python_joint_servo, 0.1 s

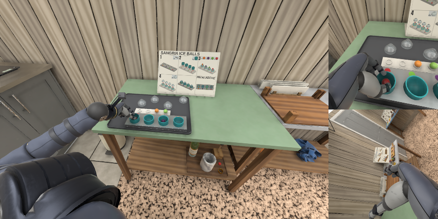R joints 54 72 12 137 60 -95 148, 421 -356 495, 89 45 7, 45 -85 -29, 96, tips 15 -12 123, 21 106 124, 4 106 125, -13 107 122, -28 104 102. L joints -40 55 41 131 39 -62 86, 425 455 60, 46 -33 -82, -57 -82 0, 12, tips 15 -28 124, 16 -64 126, 6 -44 66, -10 -42 58, -21 -40 53. Torso joints 595. Base. Head 34 41. Camera 120 47 516, 63 43 -65, 56 -83 0
right.servo_j([0.950, 1.263, 0.203, 2.398, 1.040, -1.660, 2.582])
right.gripper.move(0.096)
right.move_thumb(0.015, -0.012, 0.123)
right.move_index(0.021, 0.106, 0.124)
right.move_middle(0.004, 0.106, 0.125)
right.move_ring(-0.013, 0.107, 0.122)
right.move_little(-0.028, 0.104, 0.102)
left.servo_j([-0.700, 0.959, 0.711, 2.288, 0.685, -1.089, 1.500])
left.gripper.move(0.012)
left.move_thumb(0.015, -0.028, 0.124)
left.move_index(0.016, -0.064, 0.126)
left.move_middle(0.006, -0.044, 0.066)
left.move_ring(-0.010, -0.042, 0.058)
left.move_little(-0.021, -0.040, 0.053)
torso.move(0.595)
base.move(0.000, 0.000, 0.000)
head.move(0.595, 0.710)

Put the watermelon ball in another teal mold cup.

right.servo_j([0.951, 1.264, 0.201, 2.398, 1.040, -1.660, 2.583])
left.servo_j([-0.700, 0.960, 0.711, 2.288, 0.685, -1.089, 1.500])
left.gripper.move(0.011)
left.move_index(0.015, -0.066, 0.126)
left.move_middle(0.006, -0.044, 0.067)
left.move_ring(-0.010, -0.042, 0.060)
left.move_little(-0.021, -0.040, 0.054)
